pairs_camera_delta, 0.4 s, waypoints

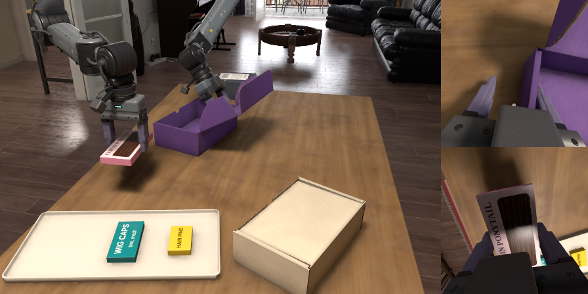R -225 -7 964, 1 89 46, 98 8 -17, 74. L 12 -122 1349, 51 85 13, -48 41 -78, 62. Base. Camera 552, -1 -89 -46

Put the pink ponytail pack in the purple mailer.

R: position x=+58 y=-61 z=+116 rotation rx=+0.0 ry=+5.0 rz=+2.3 grip=-3 | L: position x=+0 y=+0 z=+0 rotation rx=+0.0 ry=+0.1 rz=+0.0 | base forward=+0 left=+0 turn_left=+0.0
